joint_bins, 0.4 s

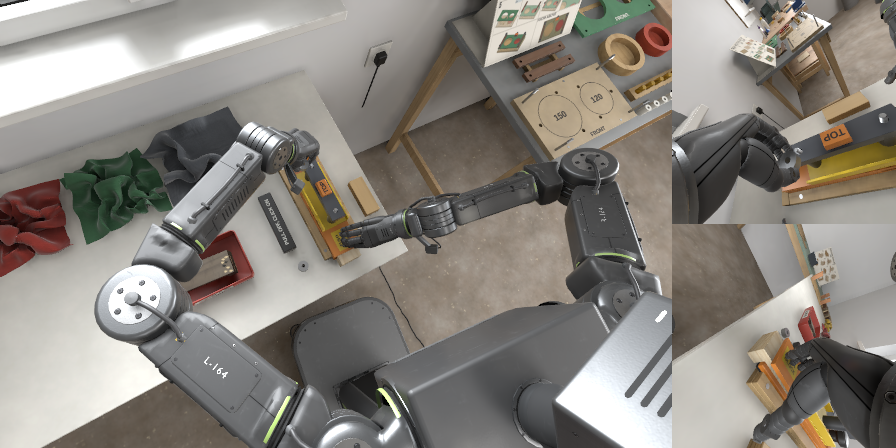R joints 68 45 -105 126 37 -34 -4, 371 -23 53, 38 8 -92, -12 99 3, 81, tips 12 -10 103, 18 92 103, 4 90 105, -11 90 102, -24 88 86. L joints 82 40 -92 93 92 -47 -14, 549 75 151, -1 0 -100, -43 90 1, 18, tips 12 -24 104, 18 -55 106, 4 -54 105, -10 -48 102, -23 -49 92. Torso joints 793. Base. Camera 244 231 866, 20 -23 -95, -36 -92 15

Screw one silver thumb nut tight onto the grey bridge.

128 128 128 128 128 128 128 255 128 128 128 128 128 128 128 128 128 128 128 128 128 128 128 126 122 127 123 130 130 122 10 128 128 128 128 128 128 128 128 128 128 128 128 128 128 128 128 128 128 128
